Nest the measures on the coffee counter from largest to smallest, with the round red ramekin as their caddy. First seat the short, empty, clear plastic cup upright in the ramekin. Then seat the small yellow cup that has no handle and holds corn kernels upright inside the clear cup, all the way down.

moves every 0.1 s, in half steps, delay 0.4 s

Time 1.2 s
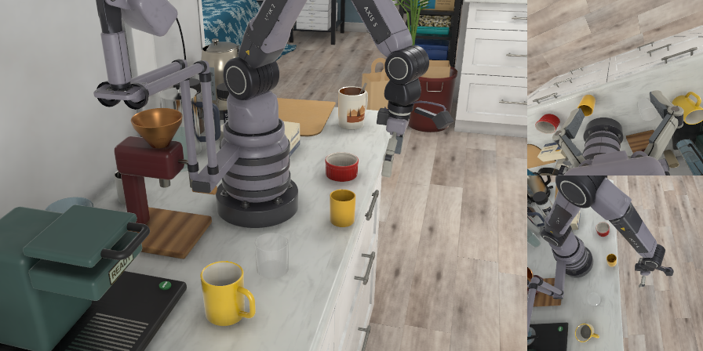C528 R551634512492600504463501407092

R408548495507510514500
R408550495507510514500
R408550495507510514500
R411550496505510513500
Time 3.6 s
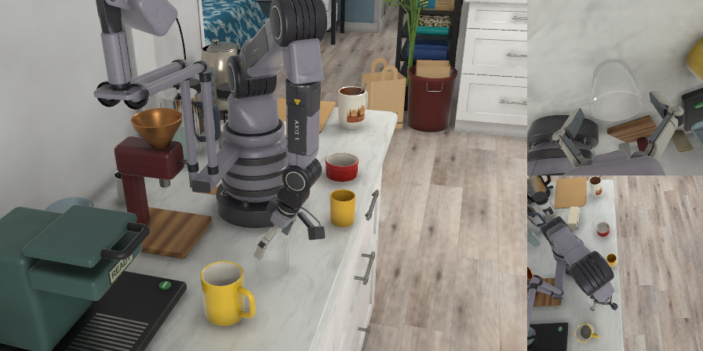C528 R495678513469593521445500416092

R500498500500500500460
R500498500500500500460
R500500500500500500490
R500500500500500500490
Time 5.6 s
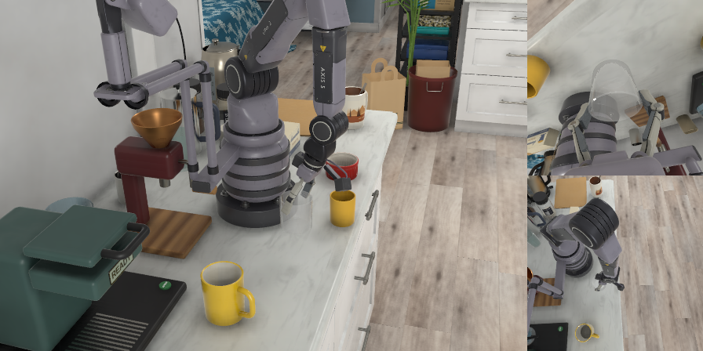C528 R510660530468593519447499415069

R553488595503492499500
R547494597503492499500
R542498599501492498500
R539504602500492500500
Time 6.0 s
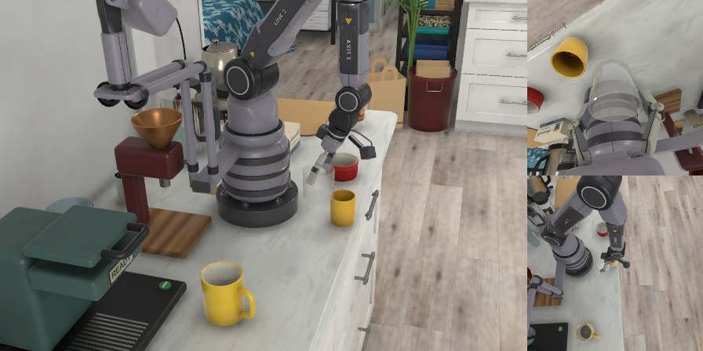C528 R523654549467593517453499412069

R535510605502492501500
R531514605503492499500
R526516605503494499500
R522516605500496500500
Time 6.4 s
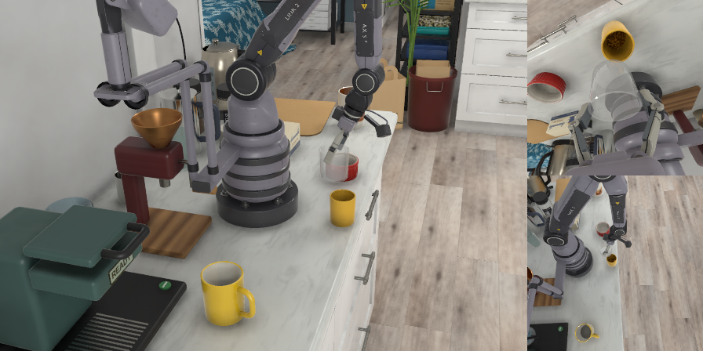C528 R532652570466593515459499409069

R519518606500496500500
R517524605
R514526597503498499500
R508528572
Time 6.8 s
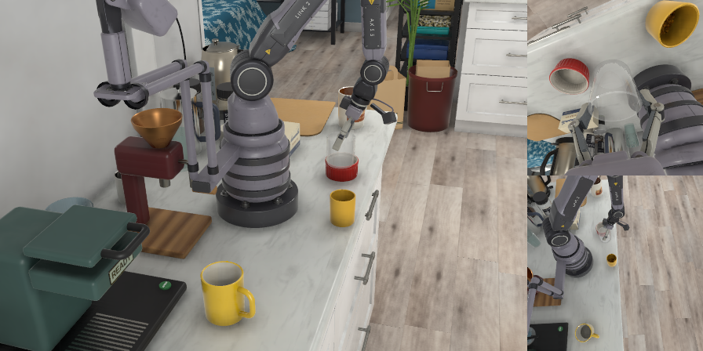C528 R538655593465593513464500407069

R506528545
R503520521
hold
hold
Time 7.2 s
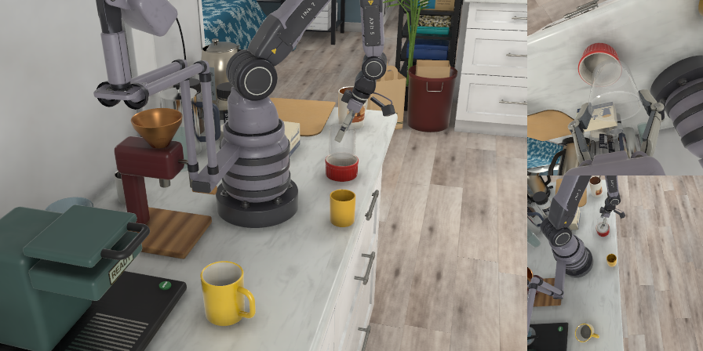C528 R541660614465593512467500406069

hold
R501518498
R501536498
R500546500
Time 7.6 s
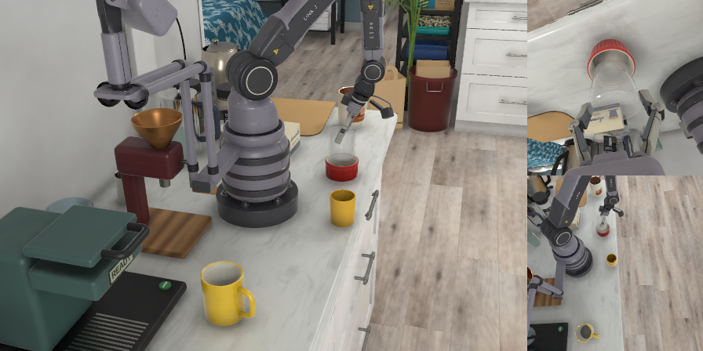C528 R541664619465593513466500406069

R500546500
R500538500
R500526500
R500512500
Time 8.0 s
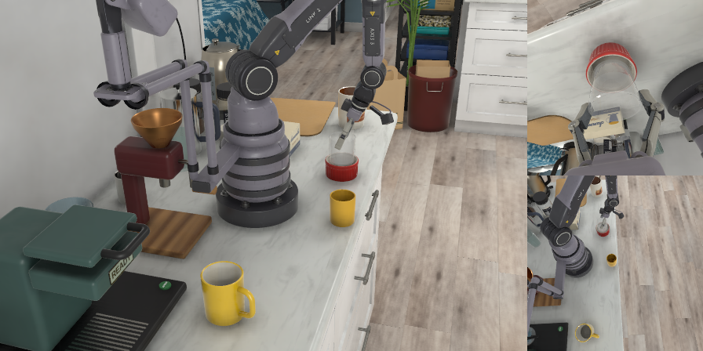C528 R542669618465593513466500406069

hold
hold
R500500500500500500514
hold
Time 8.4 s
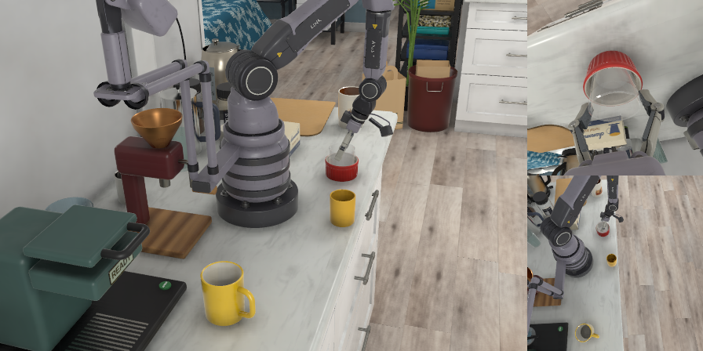C528 R541676618465593513466500406069

hold
hold
hold
hold
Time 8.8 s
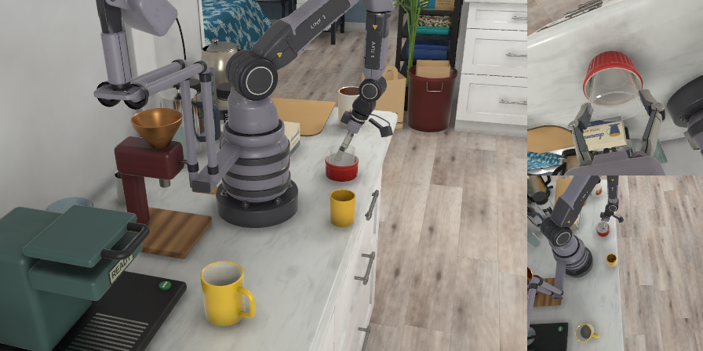C528 R541676618465593513466500406072

R504488497500500500504
R506466492
R508454468500500500508
R509458434
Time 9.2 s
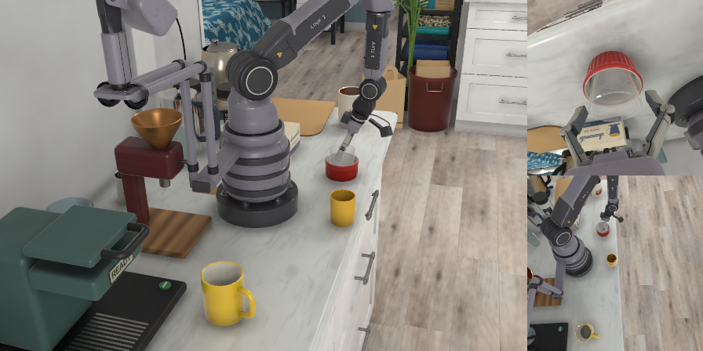C528 R541676618465593513466500406083

R508470407
R503480398
R501486394
R499488394
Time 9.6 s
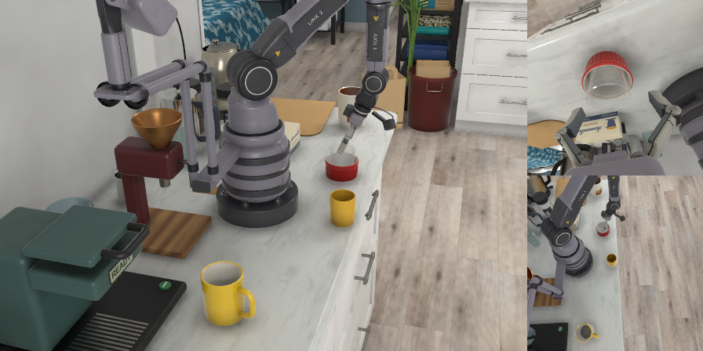C528 R543669613465593513466500406092

R497488393
R494486394
R492486395
R493486397
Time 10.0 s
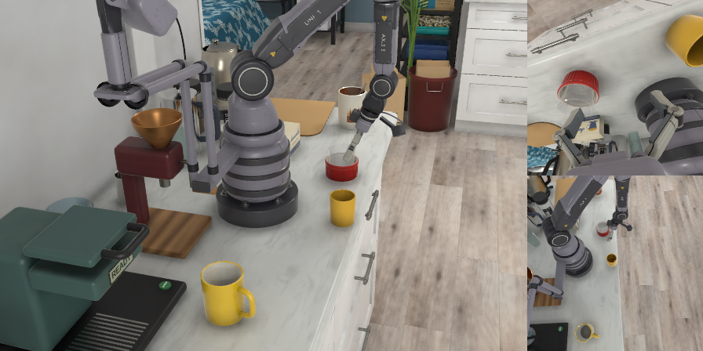C528 R544665591465593513466501406092

R491496414497498501500
R489512444
R488516473
R493510490
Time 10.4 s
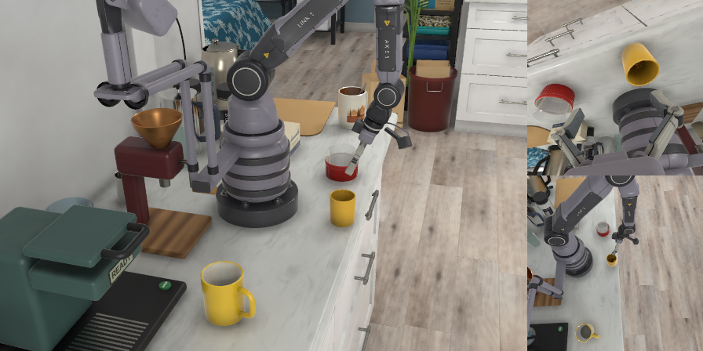C528 R543661568465593514466501406092

R499502497
hold
hold
R495516502500500500496
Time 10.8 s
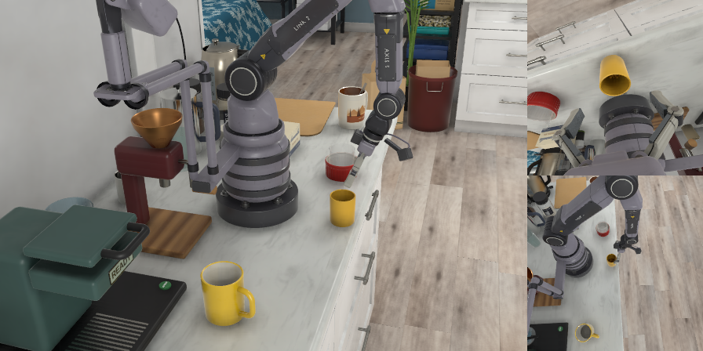C528 R540663558465593513467500406092

R489534506500500500492
R486542507
R484542506500500500497
R487534505
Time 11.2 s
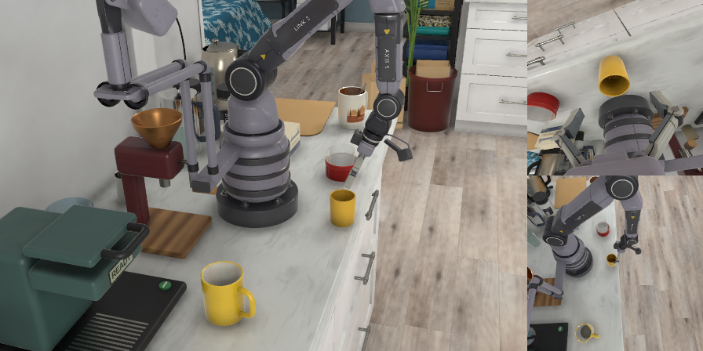C528 R540663557465593512467500406092

R491522505
R495512502
hold
hold
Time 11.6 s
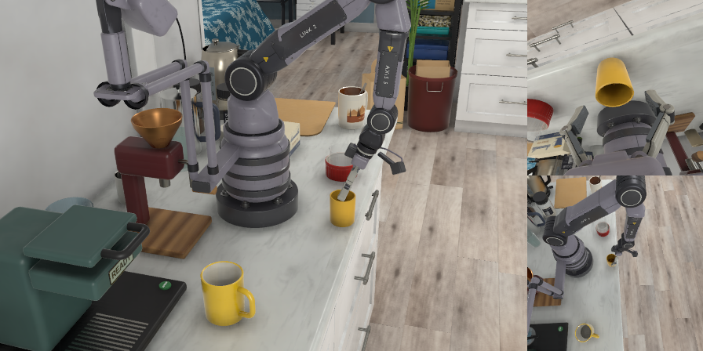C528 R537672559464593512467500406082

R502500501500500500460
R502500501500500500460
R500500500500500500460
R500500500500500500460
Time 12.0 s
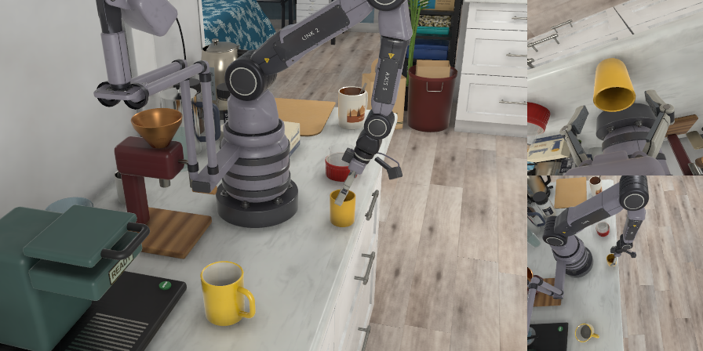C528 R536674559464593512467500406082

R500500500500500500460
R500500500500500500460
R500500500500500500490
R500500500500500500490
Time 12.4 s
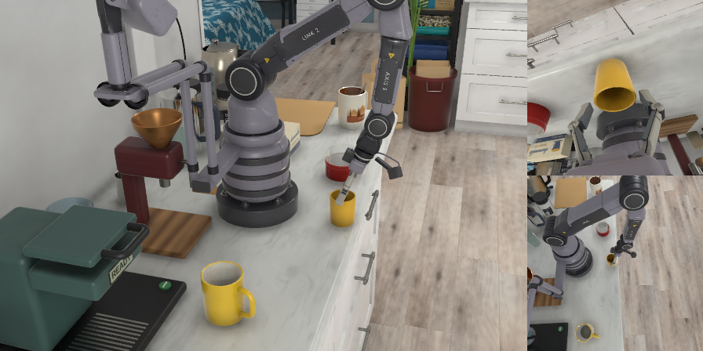C528 R536674559464593512467500406065

R500500500500500500490
hold
hold
hold
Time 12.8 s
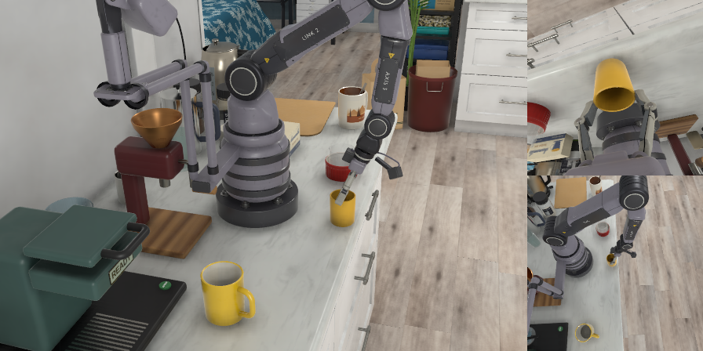C528 R536674559464593512467500406057

hold
R501476507
R504454520500498500500
R509446548500494500500
R511448576500492500500
R515450591500492500500
R513454596502494501500
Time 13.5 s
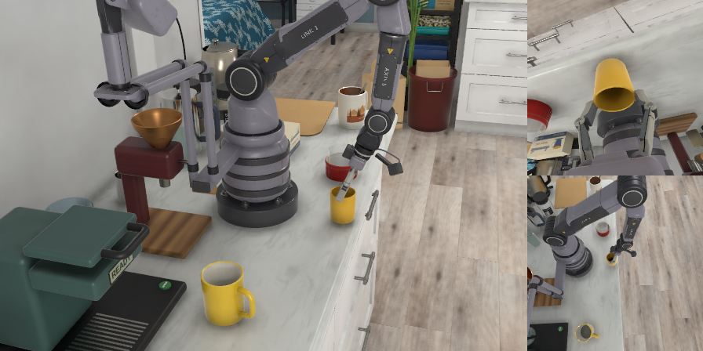C528 R537671560465593512467500406057

R511458600
R509460599503498499500
R508462601
R507468603
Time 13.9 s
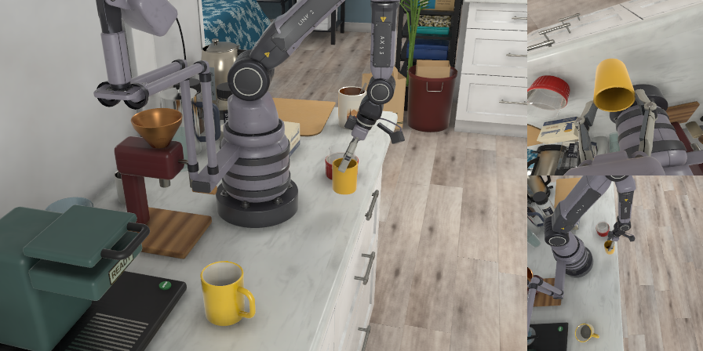C528 R539660577464593509473499404057

R507478603
R505490597500500500500
R503506574
R502518547502500501500
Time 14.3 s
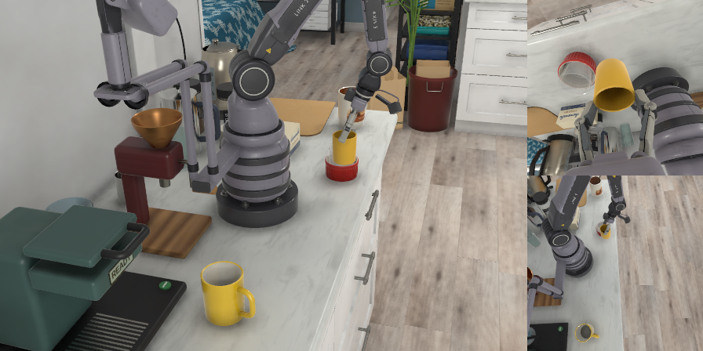C528 R541651599464593509474500403057

R503514521
hold
R502502501
hold
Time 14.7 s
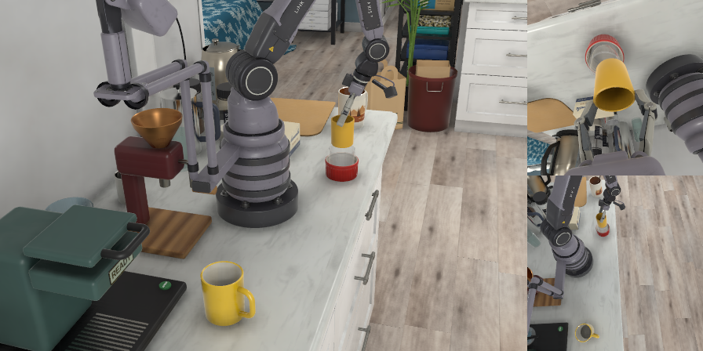C528 R541651617464593509474500403057

R500500500
R500502500
R498518499
R498536499
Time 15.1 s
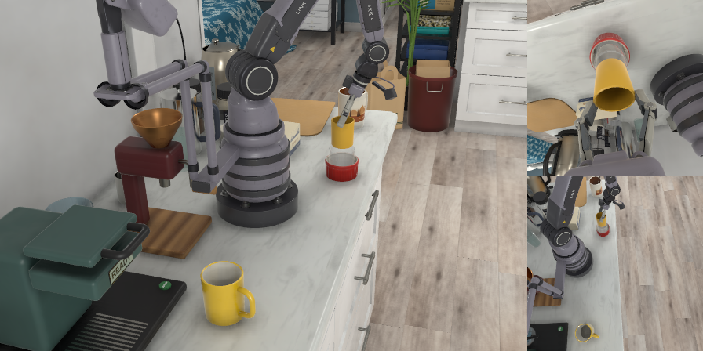C528 R542652618464593510474500403057

R498548499
R500554500
R500552500
R500548500
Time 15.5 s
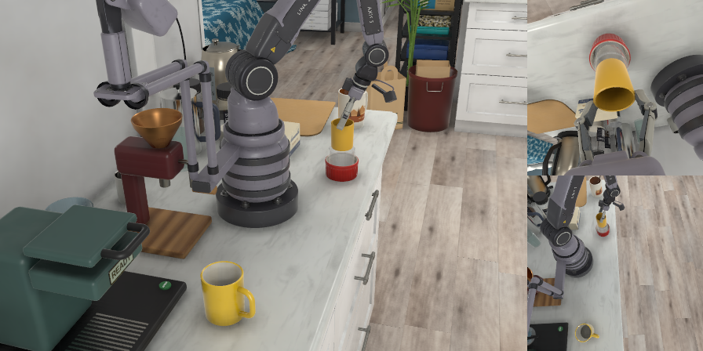C528 R542655618464593510474500403057

R502538501
R502526501
R500512500
R498504499
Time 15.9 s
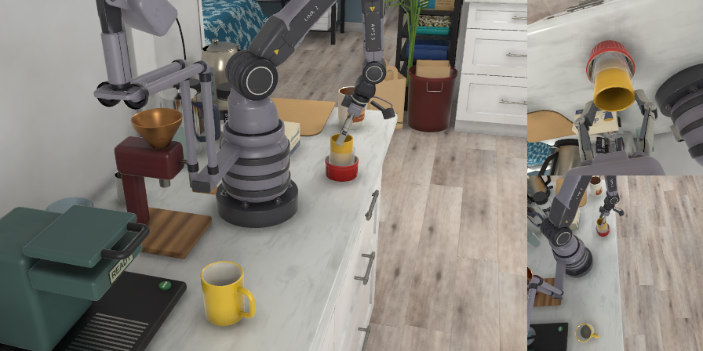C528 R541666618464593510474500403057

hold
hold
R500500500500500500516
hold
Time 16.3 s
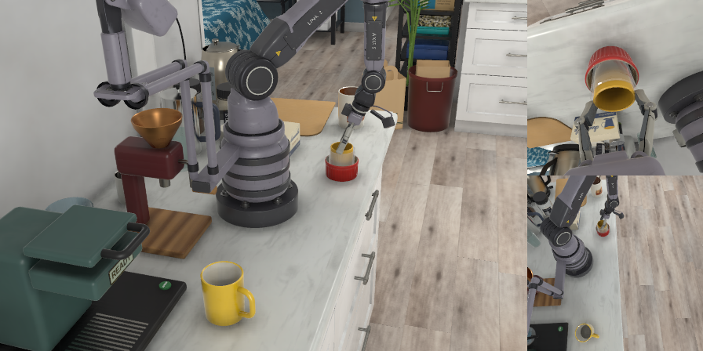C528 R542671618464593510474500403057

hold
hold
hold
hold
R500490500500500500505
